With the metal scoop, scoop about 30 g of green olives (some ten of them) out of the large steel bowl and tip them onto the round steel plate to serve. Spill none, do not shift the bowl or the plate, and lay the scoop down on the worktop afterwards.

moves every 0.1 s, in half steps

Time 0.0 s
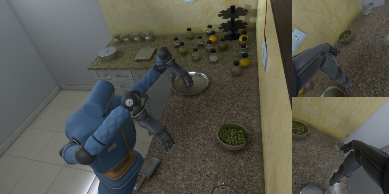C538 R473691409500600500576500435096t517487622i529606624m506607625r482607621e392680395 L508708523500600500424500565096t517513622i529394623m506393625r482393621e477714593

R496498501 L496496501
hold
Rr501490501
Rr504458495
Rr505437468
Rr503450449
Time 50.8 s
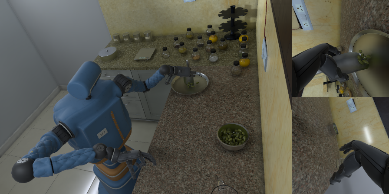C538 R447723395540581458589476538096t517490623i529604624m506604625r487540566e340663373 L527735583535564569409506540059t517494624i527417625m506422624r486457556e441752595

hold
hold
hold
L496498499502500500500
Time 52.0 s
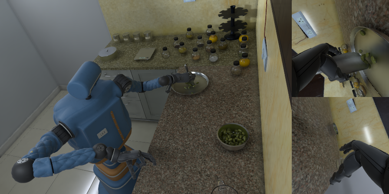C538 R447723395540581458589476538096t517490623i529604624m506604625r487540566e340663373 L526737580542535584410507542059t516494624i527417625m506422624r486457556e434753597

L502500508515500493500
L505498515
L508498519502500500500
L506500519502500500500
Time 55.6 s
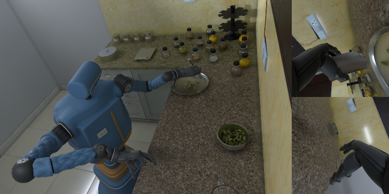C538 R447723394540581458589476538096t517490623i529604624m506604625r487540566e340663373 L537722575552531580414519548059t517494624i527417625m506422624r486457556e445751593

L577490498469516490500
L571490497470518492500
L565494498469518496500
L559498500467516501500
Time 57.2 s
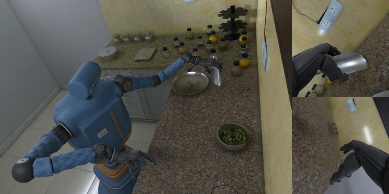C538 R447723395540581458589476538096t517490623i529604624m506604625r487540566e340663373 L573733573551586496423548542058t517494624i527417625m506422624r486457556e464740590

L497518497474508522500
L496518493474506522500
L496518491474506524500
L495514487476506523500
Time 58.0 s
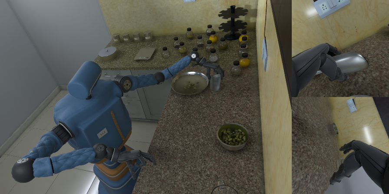C538 R447723395540581458589476538096t517490623i529604624m506604625r487540566e339663373 L572742565518591462411531533058t517494624i527417625m506422624r486457556e471733588

L498510453482500530500
L502506440484498532500
L506506431489500533500
L509512427492500530500
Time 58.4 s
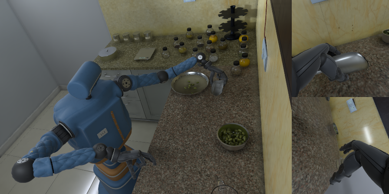C538 R447723395540581458589476538096t517490623i529604624m506604625r487540566e339663373 L572745550493587451405509531058t517494624i527417625m506422624r486457556e479727582

L509522428495500526500
L505534454499500515500
L499540486
L496536501500500500500
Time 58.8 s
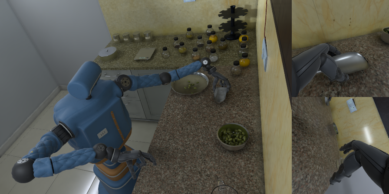C538 R447723395540581458589476538096t517490623i529604624m506604625r487540566e340663373 L573753542484585450405500530058t517494624i527417625m506422624r486457556e483727575

L496524501
L496512499
L496504499
hold
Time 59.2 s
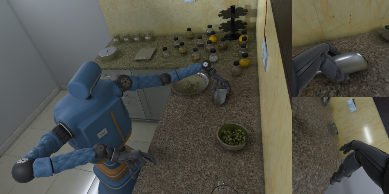C538 R447723395540581458589476538096t517490623i529604624m506604625r487540566e339663373 L573756542484585450405500531058t517494624i527417625m506422624r486457556e483729574

L498498500
hold
hold
Lt502476498i499515498m500512497
Lt501492500i500505500m500504499
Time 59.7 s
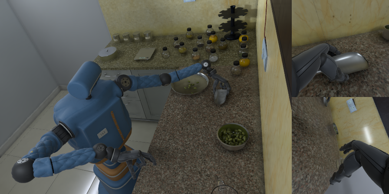C538 R447723395540581458589476538096t517490623i529604624m506604625r487540566e339663373 L574757542484585450405500530059t517495624i527417625m506421624r486457556e483728574

Lt500501500i500499500m500499500
Li500499500m500499500
Lt500501500i500498500m500499500
Lt500501500i500498500m500498500
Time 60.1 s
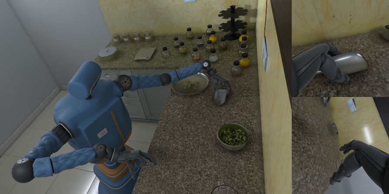C538 R447723395540581458589476538096t517490623i529604624m506604625r487540566e339663373 L574757542484585450405500530064t516497624i527414625m506419624r486457556e483728574

Lt500505500i501493500m500493500r500501502
Lt501511500i501488500m500481500r500501505
Lt501513499i501489501m500480500r500501505
Lt501508499m500487500r500501505
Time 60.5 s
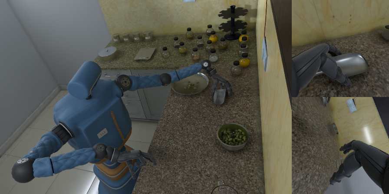C538 R447723395540581458589476538096t517490623i529604624m506604625r487540566e339663373 L574757542484585450405501530093t517509623i528401625m506400625r487458561e483728574

Lt500501500i500496500r500501505
Lr500501505
Lt500498501
hold
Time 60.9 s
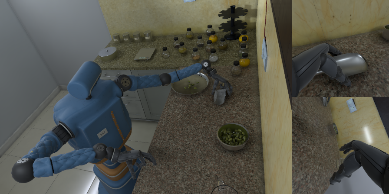C538 R447723395540581458589476538096t517490623i529604624m506604625r487540566e339663373 L574757542484585450405500530094t517509623i528400626m506398625r487459566e483728574

hold
L496486499
L496472499
L496450501
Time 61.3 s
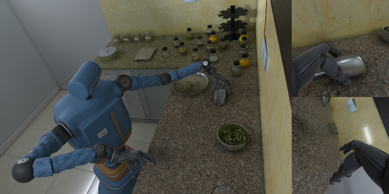C538 R447723395540581458589476538096t517490623i529604624m506604625r487540566e339663373 L574753542484585450405500531093t517508623i528400626m506398625r487459567e483728574

L494436501
L484428501
L473430500e493484524
L459434501
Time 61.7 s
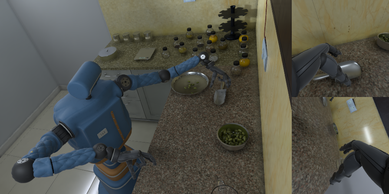C538 R447723395540581458589476538096t517490623i529604624m506604625r487540566e339663373 L570739542485585450405501530093t517508623i528400626m506398625r487459567e483724578

L449442499
L449448499
L453454500
L465464499
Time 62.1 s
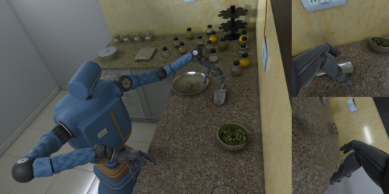C538 R447723395540581458589476538096t517490623i529604624m506604625r487540566e339663373 L560728542485585450405501530093t517508623i528400626m506398625r487459567e478724585

L477476499
L487488499
hold
L496496501
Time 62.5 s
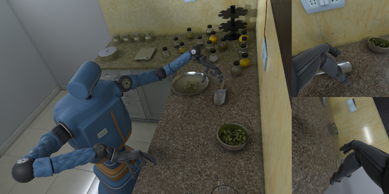C538 R447723395540581458589476538096t517490623i529604624m506604625r487540566e340663373 L558727542484585450405500530093t517508623i528400626m506398625r487459567e477724586

hold
hold
hold
hold
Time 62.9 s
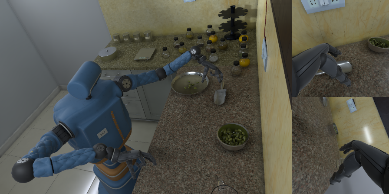C538 R447723395540581458589476538096t517490623i529604624m506604625r487540566e340663373 L558727542484585450405500530093t517508623i528400626m506398625r487459567e477724586

hold
hold
hold
hold
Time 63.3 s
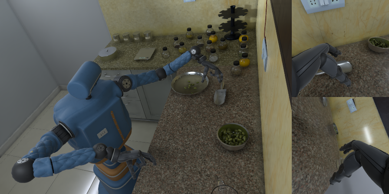C538 R447723395540581458589476538096t517490623i529604624m506604625r487540566e340663373 L558727542484585450405500530093t517508623i528400626m506398625r487459567e477724586

done
